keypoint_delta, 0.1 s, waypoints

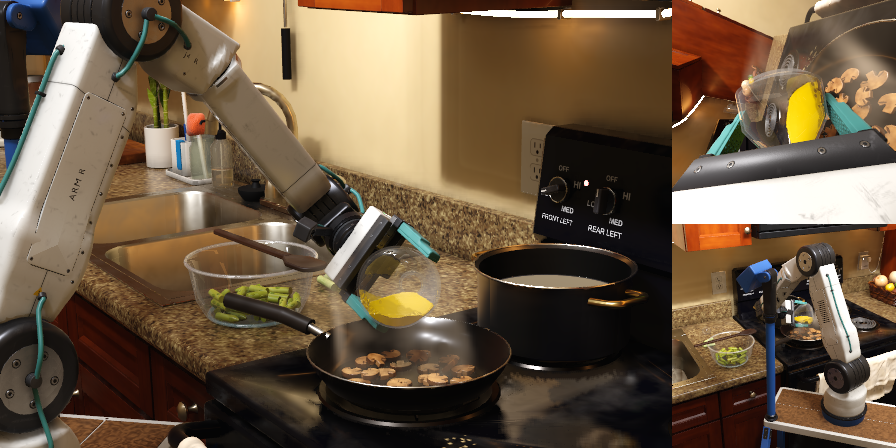R 77 426 1370, 46 27 -84, -59 80 -7, 102. Camera 559, -1 24 97, 100 2 0

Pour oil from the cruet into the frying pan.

R483498499494509499508495503
